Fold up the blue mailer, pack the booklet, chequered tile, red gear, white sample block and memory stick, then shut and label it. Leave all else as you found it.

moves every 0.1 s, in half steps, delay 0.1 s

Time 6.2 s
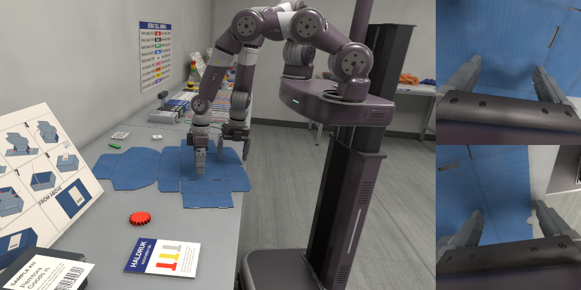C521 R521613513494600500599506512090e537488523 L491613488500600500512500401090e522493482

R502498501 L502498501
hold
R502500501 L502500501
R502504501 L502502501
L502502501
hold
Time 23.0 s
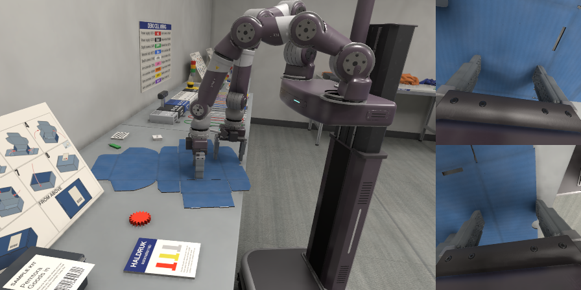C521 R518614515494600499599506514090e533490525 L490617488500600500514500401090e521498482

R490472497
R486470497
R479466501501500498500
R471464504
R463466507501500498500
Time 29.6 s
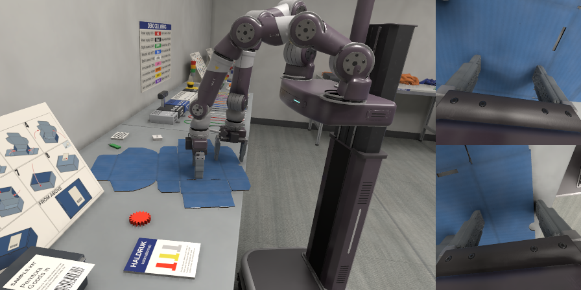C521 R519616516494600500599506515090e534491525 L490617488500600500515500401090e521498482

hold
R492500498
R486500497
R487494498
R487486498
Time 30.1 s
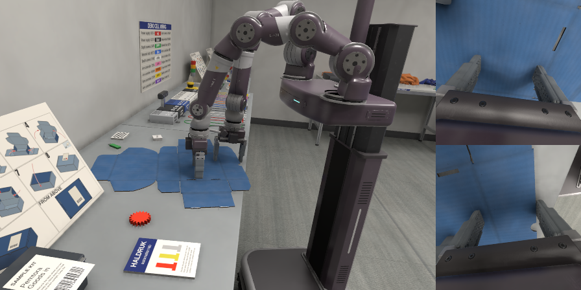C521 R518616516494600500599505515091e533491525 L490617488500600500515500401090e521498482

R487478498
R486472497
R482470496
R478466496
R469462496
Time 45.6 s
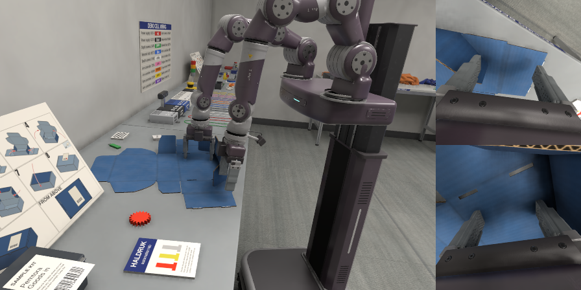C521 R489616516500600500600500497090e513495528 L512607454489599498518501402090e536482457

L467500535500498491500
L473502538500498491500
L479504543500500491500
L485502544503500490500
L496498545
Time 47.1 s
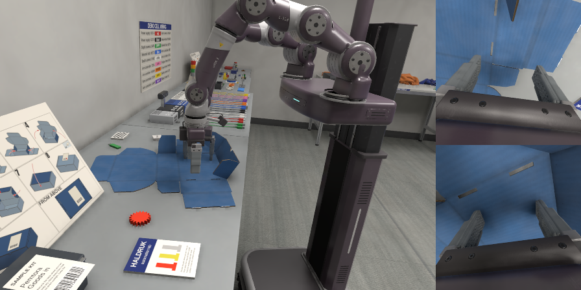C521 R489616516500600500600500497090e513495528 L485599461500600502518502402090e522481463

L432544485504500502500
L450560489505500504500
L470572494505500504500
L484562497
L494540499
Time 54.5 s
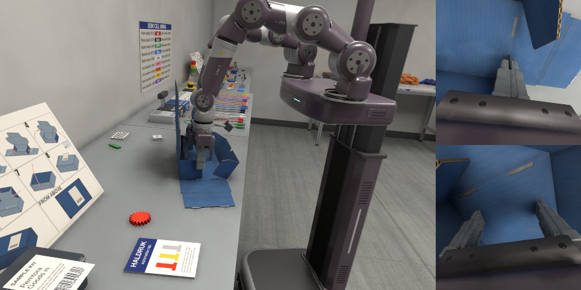C521 R489616516500600500600500497090e513496528 L493606473498600500518500402003e522485472

hold
R504472502
R504426502 L499510502
R501398503 L502508501
R507398512500498500500
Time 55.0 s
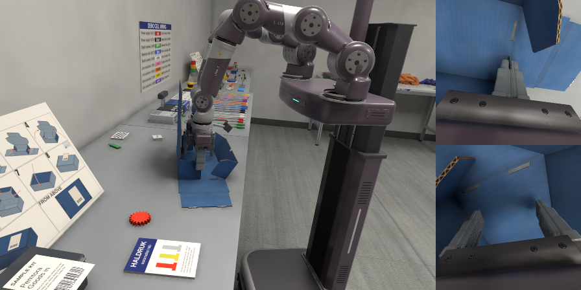C521 R489609517500600500600500497090e515488529 L492607473499600500517500401003e522486472

R516422541500490500500
R524450569501480498500 L504508500
R530466590501474498500
R531474591501474498500
R523486558501484498500
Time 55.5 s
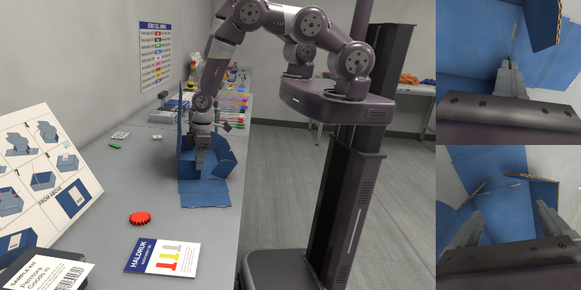C521 R493590530499600499599501510090e520470540 L492607473499600500517500401003e521486472

R510496520
hold
hold
hold
hold
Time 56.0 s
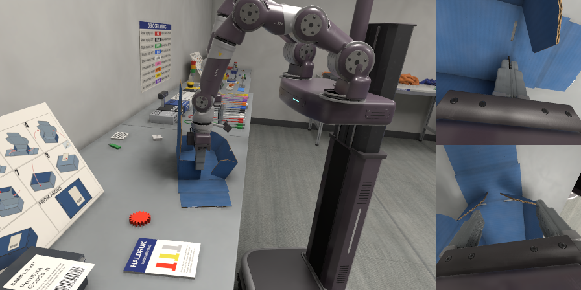C521 R496589538500600500599500517090e521467545 L492607473499600500517500401003e521486472

R502498501
R504498500
hold
hold
hold
R500504500500500500460
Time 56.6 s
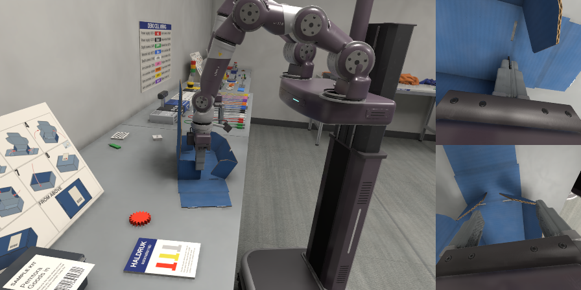C521 R496589538500600500599500517090e521467545 L492607473499600500517500401003e521486472

R500510500502502501460
R503514499502504501460
R503514499500504500469
R502518501
R500520500
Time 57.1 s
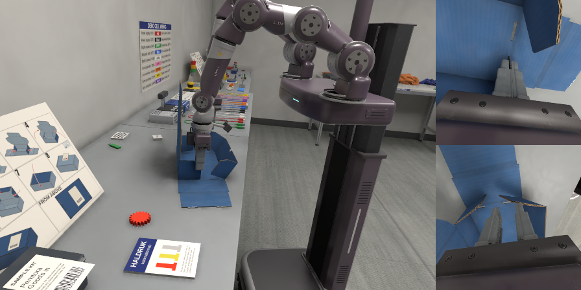C521 R496592538500600500599500515026e520469544 L492607473499600500517500401003e521486472

R492518498
R484516497
R477514498
R475516497
R475518497
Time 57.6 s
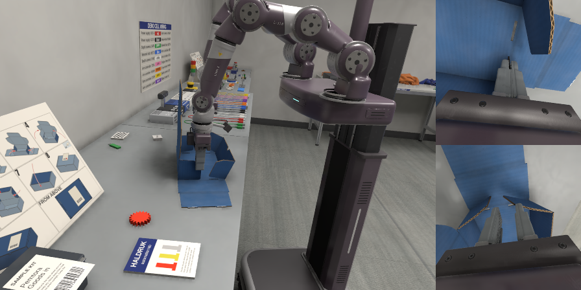C521 R492596537500600500599500515026e517474544 L492607473499600500517500401003e521486472

R479518498
R483520498
R487520500
R496514500
hold
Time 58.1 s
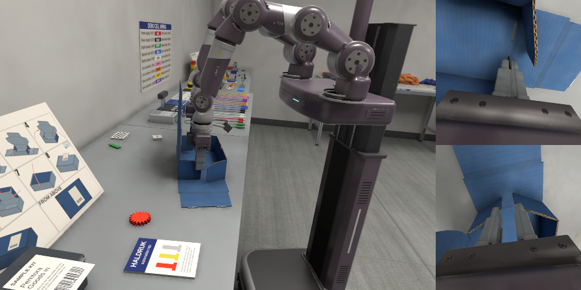C521 R485600537500600500599500515025e514480544 L492607473499600500517500401003e521486472

hold
L500498500500500500500
hold
hold
L503500499
L503500499500500500540
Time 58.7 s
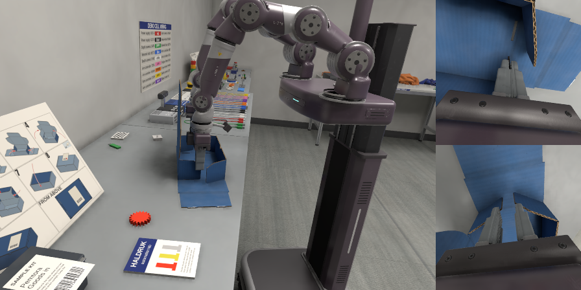C521 R485600537500600500599500515025e514480544 L492607473499600500517500401003e521486472

L503500499500500500540
L502500501500500500540
L502498501500500500540
L500498500500500500527
hold
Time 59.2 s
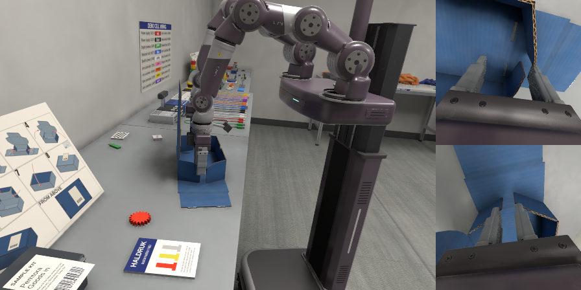C521 R485600537500600500599500515025e514480544 L492607473499600500517500401073e521486472

hold
hold
hold
L503512499499502511500
L502530496495502524500
L501532498495502529500
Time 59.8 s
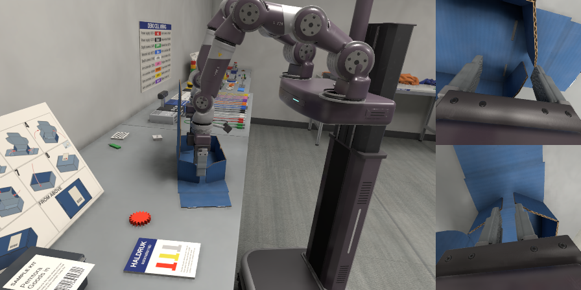C521 R485600537499600500599500515025e514480544 L492607473498600500517500401084e521486472

L502522505498502523500
L505518504498502521500
L504514500498502519500
hold
hold
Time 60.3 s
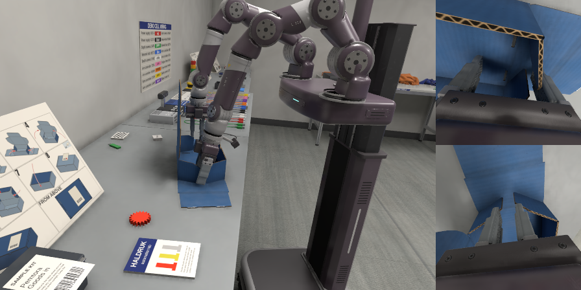C521 R485600537499600500599501515025e514480544 L492615473475597496515500401084e536496473

hold
L504500500
L504500500
L503500499500500500460
L502500496500500500460
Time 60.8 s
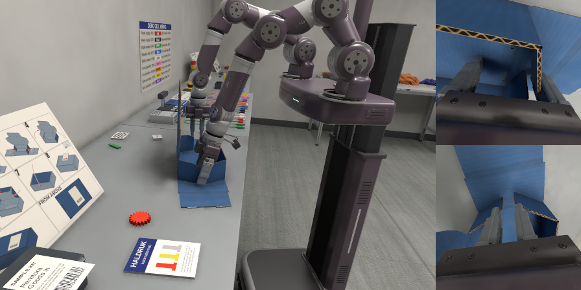C521 R485600537499600500599500515025e514480544 L492615473474597496515500401084e537496473

L503498495500502500460
L502498496500502500466
hold
hold
L502496501501500498500
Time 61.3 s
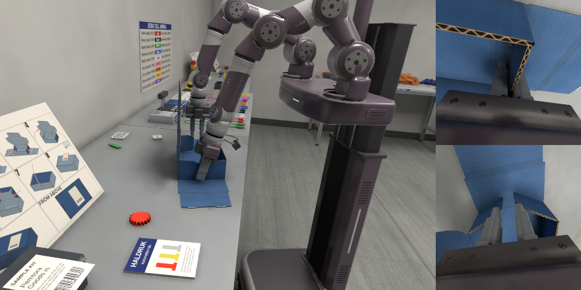C521 R485600537499600500599500515025e514480544 L492615472474597496514500401010e537496472

L502492501502500492500
L501486503502500487500
R504506500 L501484503502500483500
L504484500502500483500
L504484497501500485500
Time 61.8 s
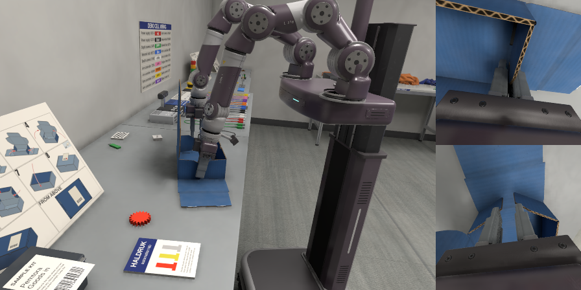C521 R485600537499600500599500515025e514480544 L492613473483599498514500401010e526490473

L506486501503500486500
L509486504503500486500
L505484503503500486500
L501488503503500490500
L499494502
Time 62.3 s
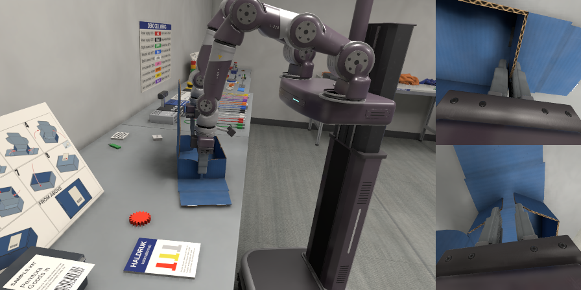C521 R485600537500600500599500515025e514480544 L494610473496600499514499401010e520486472

hold
hold
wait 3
L503496499
hold
hold
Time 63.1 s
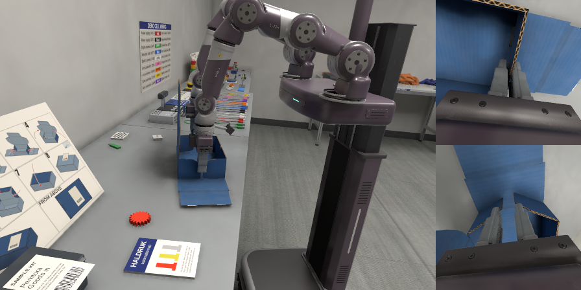C521 R485600537500600500599500515025e514480544 L494608473499600500514500401010e520485472

L502500501501500498490
hold
L501498498
hold
hold
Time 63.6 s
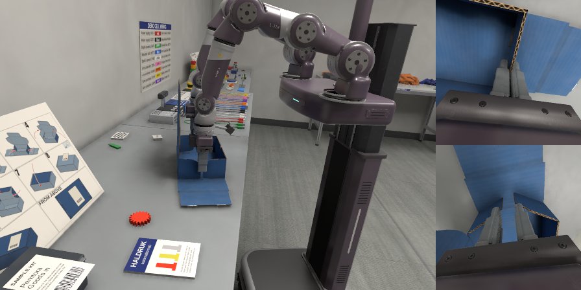C521 R485600537500600500599500515025e514480544 L494608473500600500514500401006e520486471

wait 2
L500504500
L500510500
R504492500 L500510500
R504470502
R502464501
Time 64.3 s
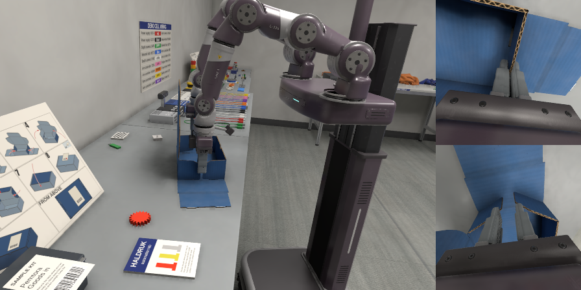C521 R486600537500600500599500515026e514479544 L494609473500600500514500401006e519487471

hold
hold
hold
R502498501500502500540
R502498505500516500540
